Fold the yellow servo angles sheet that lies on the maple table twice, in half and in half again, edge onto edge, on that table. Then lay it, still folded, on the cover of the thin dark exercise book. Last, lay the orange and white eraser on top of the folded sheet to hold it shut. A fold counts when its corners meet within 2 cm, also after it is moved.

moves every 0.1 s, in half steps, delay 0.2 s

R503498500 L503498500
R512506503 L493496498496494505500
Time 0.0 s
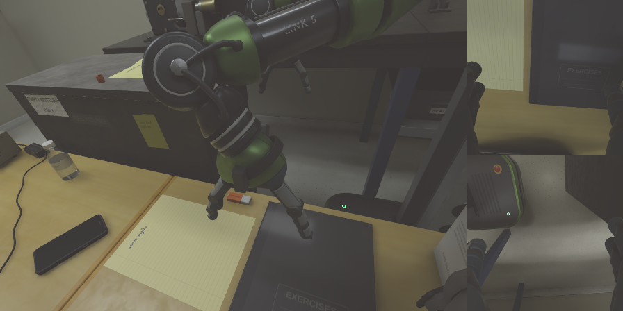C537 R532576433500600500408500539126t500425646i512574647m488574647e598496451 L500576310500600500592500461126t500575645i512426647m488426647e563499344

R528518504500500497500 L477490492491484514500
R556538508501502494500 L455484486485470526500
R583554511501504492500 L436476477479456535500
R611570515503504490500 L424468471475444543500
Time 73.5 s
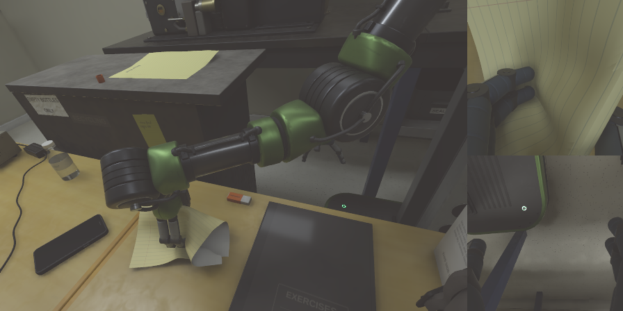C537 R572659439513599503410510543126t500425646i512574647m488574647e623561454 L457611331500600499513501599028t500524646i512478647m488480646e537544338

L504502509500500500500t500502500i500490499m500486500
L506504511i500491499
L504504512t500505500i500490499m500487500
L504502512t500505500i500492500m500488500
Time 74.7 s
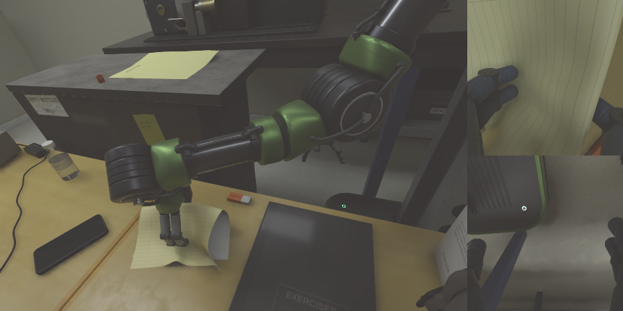C537 R572659439513599503410510543126t500425646i512574647m488574647e623561454 L458610334499600496513504599040t500524643i512467646m488467645e540546340

L501498492t500494499i500507500m500507499
L502500493503500500500t500495499i500506499m500506499
L502500496509500498500t500497501i500504500m500504500
L503502498513500498500t500500501i500501500m500501500
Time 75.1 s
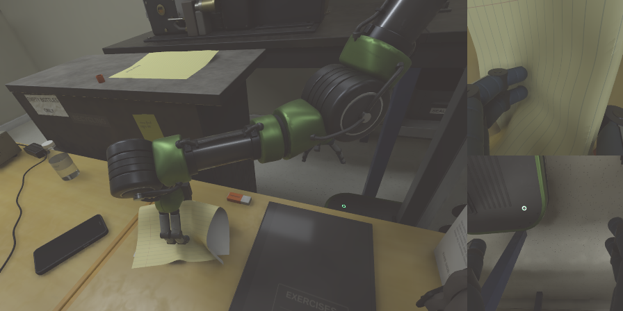C537 R572659439513599503410510543126t500425646i512574647m488574647e623561454 L458610333499600493513507599024t500516642i512475645m488476645e540546340

L502504499516500498500t500502502m500500501
Lt500504502i500499501m500498501
L501504504t500508502i500498501m500497501
L504502509t500516501i500492501m500491501
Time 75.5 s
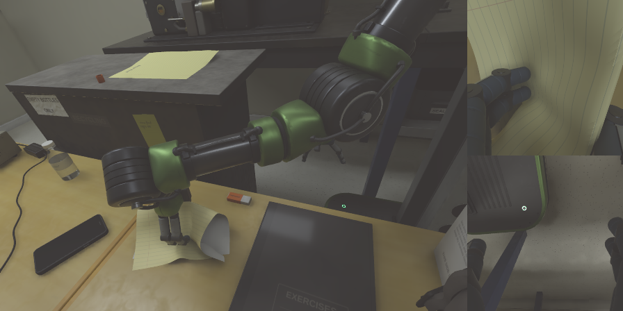C537 R572659439513599503410510543126t500425646i512574647m488574647e623561454 L458611332500600500513500599022t500516644i512476645m488478645e538545338

L504500512t500509501i500498501m500496501
L504502512t500513500i500489501m500487501
L503502510t500504500i500494501m500492501
L506502511t500510500i500486500m500484501
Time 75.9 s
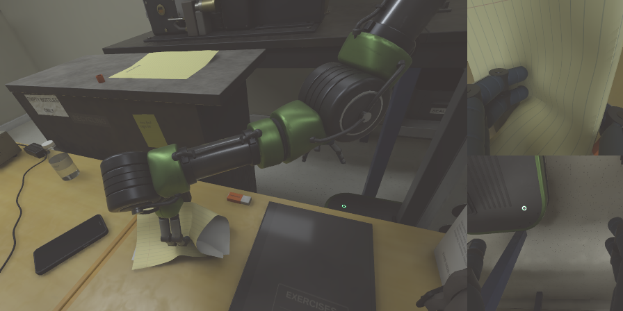C537 R572659439513599503410510543126t500425646i512574647m488574647e623561454 L458611334500600502513498599039t500529645i512472646m488474646e538545339

L504502509t500503500i500491500m500489501
L504502509t500509500i500485499m500482500
L504504509t500504500i500491500m500488500
L503504510t500509500i500486499m500483499
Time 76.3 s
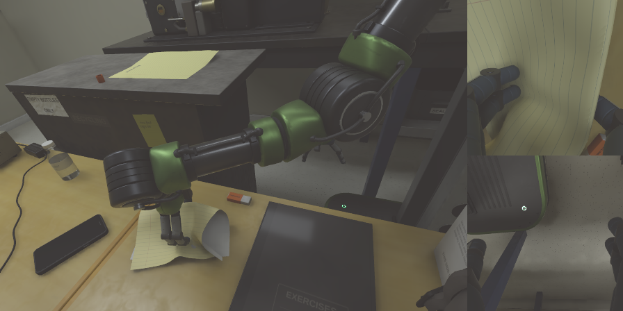C537 R572659439513599503410510543126t500425646i512574647m488574647e623561454 L458611335500600502513498599056t500536645i512462646m488463646e539545339

L503502510t500505500i500491500
L504502509t500508500i500488499m500486499
L504502509t500506500i500491500
L504502509t500507500i500491500m500491500
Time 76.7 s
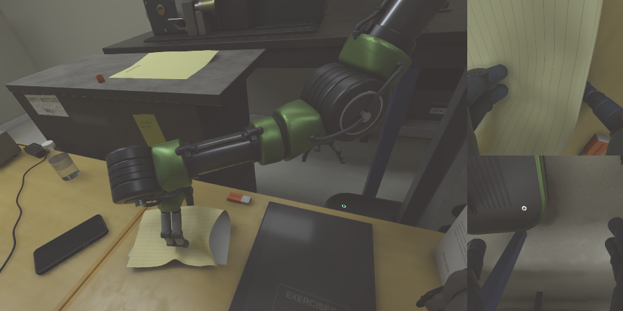C537 R572659439513599503410510543126t500425646i512574647m488574647e623561454 L458611337500600502513498599078t500544646i512450646m488448646e539546340

L506502511t500506500i500493500m500493500
L506502511t500506500i500493500m500494500
L506502511t500507500i500494500m500495500
L506502511t500506500i500495500
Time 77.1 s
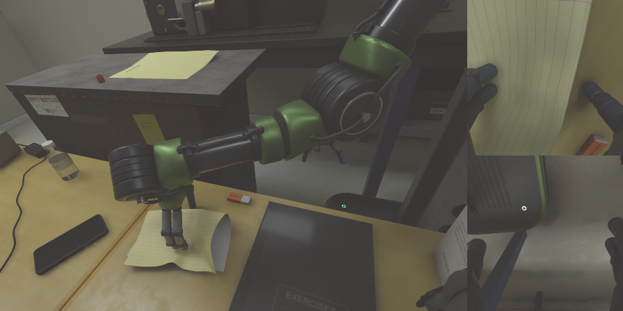C537 R572659439513599503410510543126t500425646i512574647m488574647e623561454 L458611338500600502513498599095t500552646i512441646m488439645e540546341

L506500511t500507500i500495500m500496500
L503500510t500505500i500496500m500498501
L503500510m500500501
L503500508i500500501m500503502
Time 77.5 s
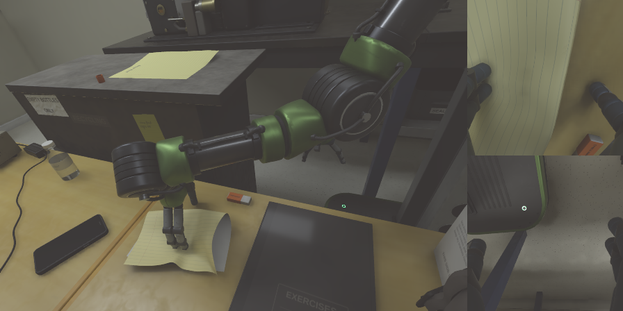C537 R572659439513599503410510543126t500425646i512574647m488574647e623561454 L459611340500600502513499599108t500559646i512435646m488433645e540547342

Li500502501m500505501
Li500504501m500507501
Li500505501m500508501
Li500506501m500507501
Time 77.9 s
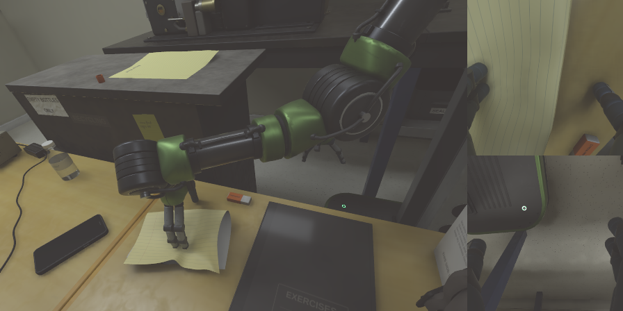C537 R572659439513599503410510543126t500425646i512574647m488574647e623561454 L459611341500600502513499599111t500561646i512433646m488433646e540547342

Li500506501m500506501
L504502502t500504500i500502501m500502501
L504502505
L503500508i500501501m500500501
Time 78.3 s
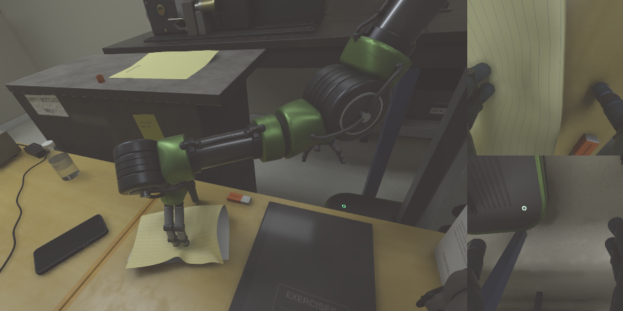C537 R572659439513599503410510543126t500425646i512574647m488574647e623561454 L459611341500600501513499599107t500561646i512437646m488438646e540547342

L505498506m500500501
L504494505
L504492502
L503492500
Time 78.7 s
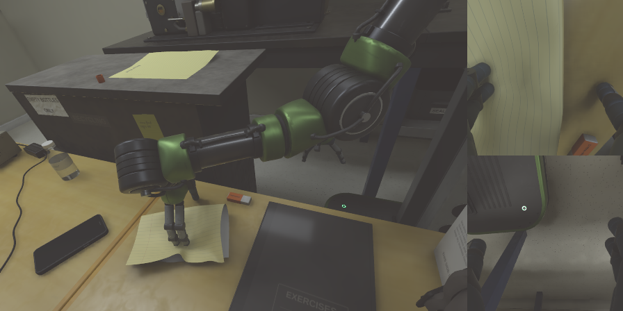C537 R572659439513599503410510543126t500425646i512574647m488574647e623561454 L459611342500600501513499599112t500565646i512436647m488436647e541547342

L503494500
Li500499500m500499500
L501496502
hold
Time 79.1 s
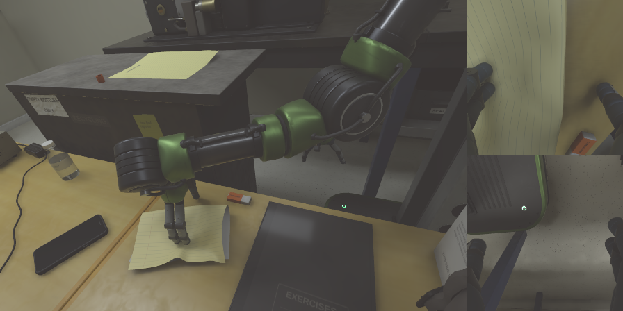C537 R572659439513599503410510543126t500425646i512574647m488574647e623561454 L459610342500600502513498599111t500565646i512437647m488437647e541547342

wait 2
L503494500498500501500
L501492502496500501500
L502492506
L503494510
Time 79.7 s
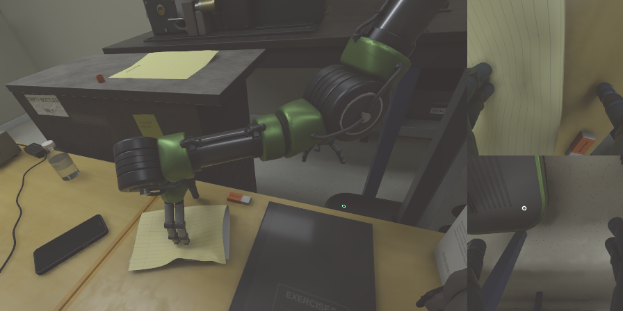C537 R572659439513599503410510543126t500425646i512574647m488574647e623561454 L459610342500600502513498599112t500565646i512436647m488436647e541547342

L502496513
L502498516
L502498516
L503498518
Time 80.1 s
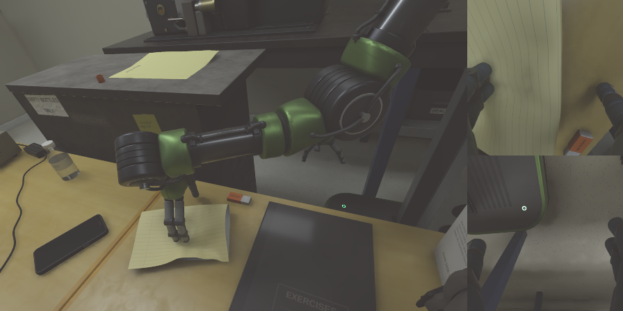C537 R572659439513599503410510543126t500425646i512574647m488574647e623561454 L459609343500600500513500599112t500565646i512436647m488436647e541547343

L503498518
L502498516
L502500513
L502502509
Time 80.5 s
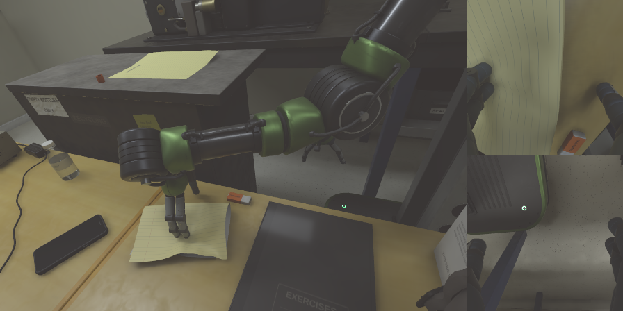C537 R572659439513599503410510543126t500425646i512574647m488574647e623561454 L459609346500600500513500599112t500565646i512436647m488436647e542548344

L504504505
L502504503
hold
hold
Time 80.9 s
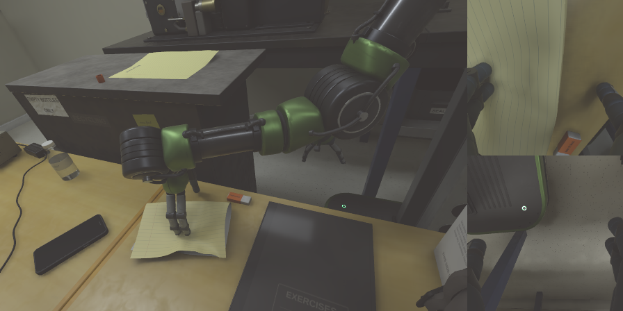C537 R572659439513599503410510543126t500425646i512574647m488574647e623561454 L459610347500600500513500599112t500565646i512436647m488436647e542548345

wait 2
L503498500
L503500500
L503502500503500500500
L502504499t500499500m500499500
L501502494t500495501i500502500m500502500
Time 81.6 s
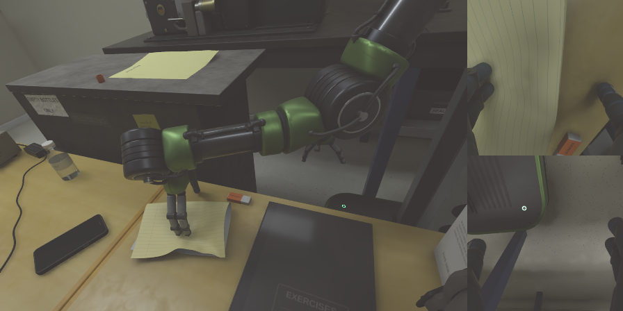C537 R572659439513599503410510543126t500425646i512574647m488574647e623561454 L459611347500600500513500599112t500565646i512436647m488436647e542548345

L501502492t500497500
L501502492t500496499i500504499m500503499
L501500492t500497499m500508499
L501500492t500496500i500504500m500503500
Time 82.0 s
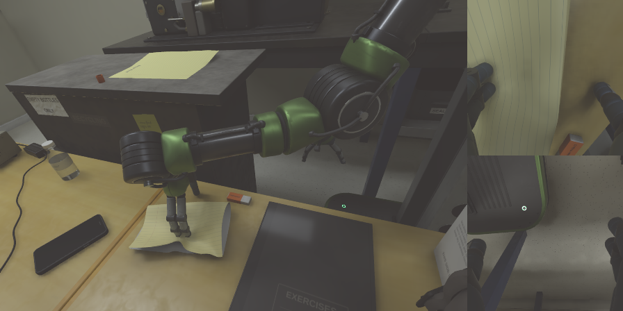C537 R572659439513599503410510543126t500425646i512574647m488574647e623561454 L459611346500600501513499599106t500562646i512439647m488439647e541548344

L501500492t500494500i500505500m500505500
L501498492t500494500i500506500m500506500
L500500490t500495500
L500500490t500495500i500505500m500505500
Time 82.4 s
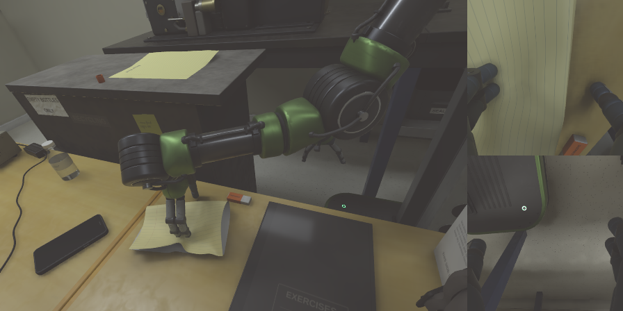C537 R572659439513599503410510543126t500425646i512574647m488574647e623561454 L459611345500600501513499599095t500556645i512444646m488444647e541547343

L500498490t500495500i500506500m500506500
L501498492t500495500i500506500m500506500
L501498492t500495500i500506500m500506500
L501498492t500495500i500506500m500506500
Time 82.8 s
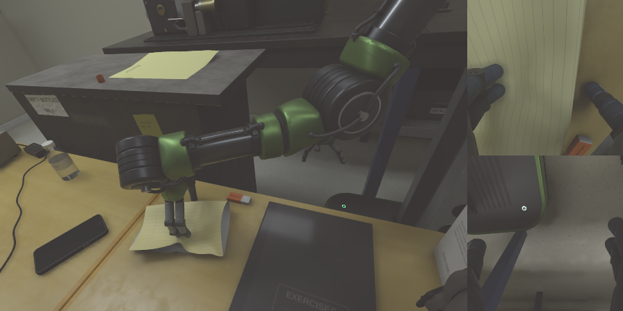C537 R572659439513599503410510543126t500425646i512574647m488574647e623561454 L458611343500600501513499599083t500550645i512450646m488450646e540547343

L501498492t500495500i500506500m500506500
L501500492t500495500i500506500m500506500
L501500492t500495500i500506500m500506500
L501498492t500495500i500505500m500505500
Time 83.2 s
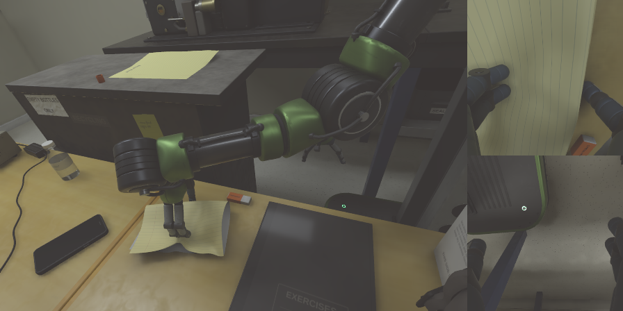C537 R572659439513599503410510543126t500425646i512574647m488574647e623561454 L458611342500600501513499599071t500545645i512456646m488456646e540547342

L501498492t500495500i500511500m500505500
L501498492t500495500i500505500m500505500
L500498490t500490500i500511500m500510500
L501498492t500495499i500502500m500503500
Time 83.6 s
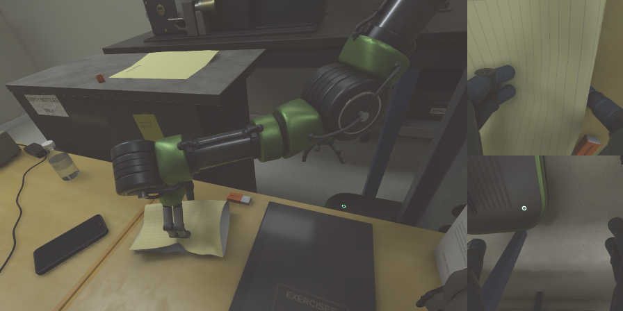C537 R572659439513599503410510543126t500425646i512574647m488574647e623561454 L458611340500600501513499599059t500539645i512463646m488462646e540546341

L502498493497500500500t500491499i500506500m500506500
L503496498493500500500t500488498i500508499m500509499
L503494500488500501500t500489498
L502492503487500502500t500491498i500509499m500509499
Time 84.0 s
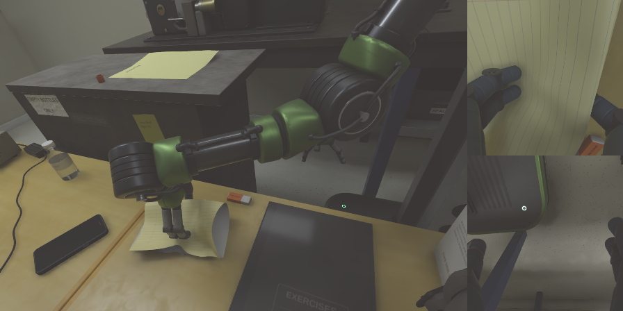C537 R572659439513599503410510543126t500425646i512574647m488574647e623561454 L458611339500600500513500599044t500530645i512469646m488469646e539546341

L501492502487502502500t500493499i500508499m500508499
L502494499490504503500t500494499i500507499m500507499
L501496494491506502500t500494499i500506499m500506499
L502498493493508500500t500495499i500505499m500506499
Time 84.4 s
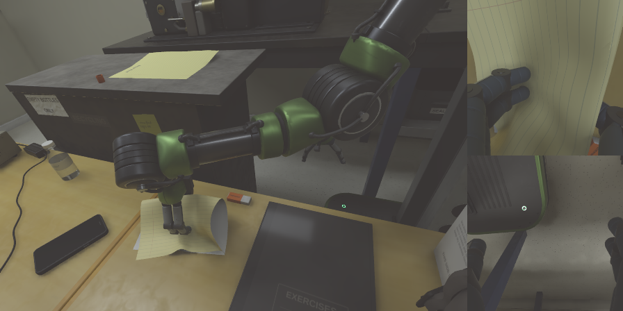C537 R572659439513599503410510543126t500425646i512574647m488574647e623561454 L458610338499600493514507599024t500519643i512479645m488478645e541547343

L502498493493508500500t500496500i500504500
L502498493494508502500t500496500i500504500m500504500
L502500493498506501500i500504500m500504500
L502500496509504498500
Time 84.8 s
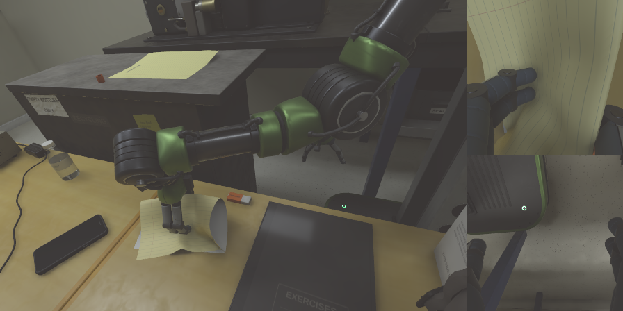C537 R572659439513599503410510543126t500425646i512574647m488574647e623561454 L458610337498599489518511598013t500514642i512484644m488484644e541547343

L502502496518502497500t500501501i500501501m500501501
L500502497524500495500t500502502i500499501m500499501
L502504499522500496500t500503502i500498501m500498501
L502500503t500506502i500495501m500495501
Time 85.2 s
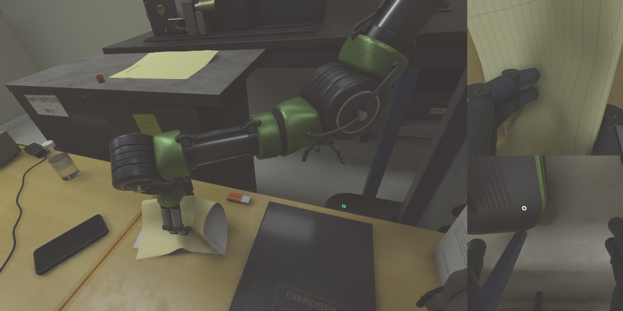C537 R572659439513599503410510543126t500425646i512574647m488574647e623561454 L458611337499600496520504598011t500514643i512486645m488486645e539546341

L505500506t500511502i500489502m500490502
L506500511t500512501i500488502m500488501
L506500511i500489502
L504500512t500508500i500487501m500488500
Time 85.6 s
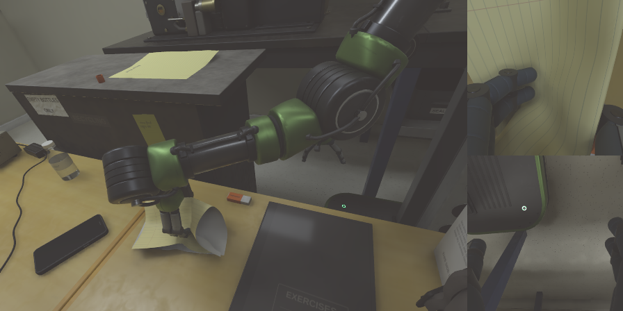C537 R572659439513599503410510543126t500425646i512574647m488574647e623561454 L458611337500600502520498598028t500523645i512479646m488478646e538545340

L504500509t500506500i500488500m500490500
L504500509t500507500i500485500m500488500
L504500509t500507500i500486500m500489500
L504500512t500507500i500487500m500489500
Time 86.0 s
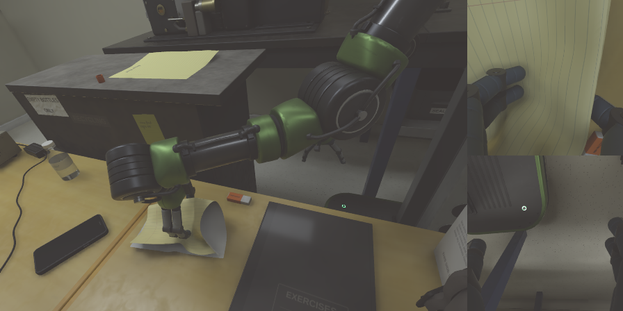C537 R572659439513599503410510543126t500425646i512574647m488574647e623561454 L458611339500600502520498598047t500532645i512468646m488467646e538545341

L504500512t500508500i500486500m500488500
L503500510
L504500509t500507500i500489499m500490499
L504500509
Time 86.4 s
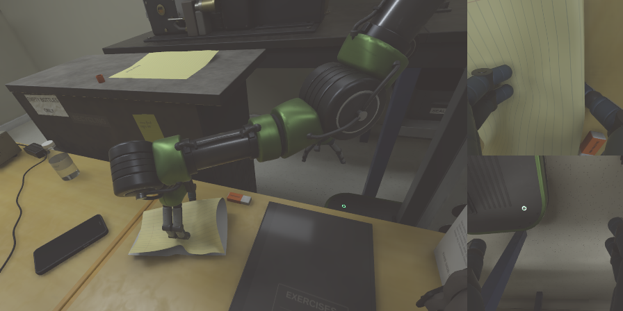C537 R572659439513599503410510543126t500425646i512574647m488574647e623561454 L459611341500600502520498598069t500540645i512454646m488455646e539546341

L506500511t500507500i500492499m500492499
L506500511i500495500
L506498511t500507500i500494500m500493500
L504498509i500496501
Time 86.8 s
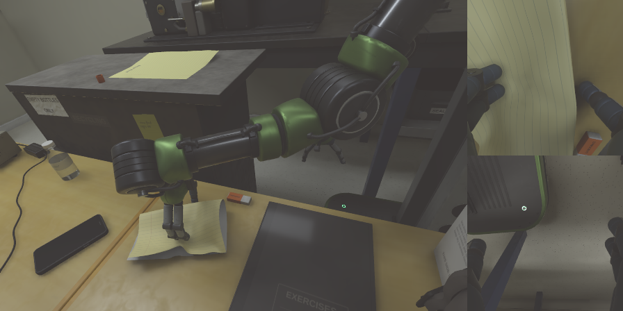C537 R572659439513599503410510543126t500425646i512574647m488574647e623561454 L459611342500600502520498598084t500547645i512445645m488447645e540546342

L503498510t500507500i500495501m500494501
L503498510i500497501
L504498509t500503500i500499501m500498501
L505494506i500502501m500501501
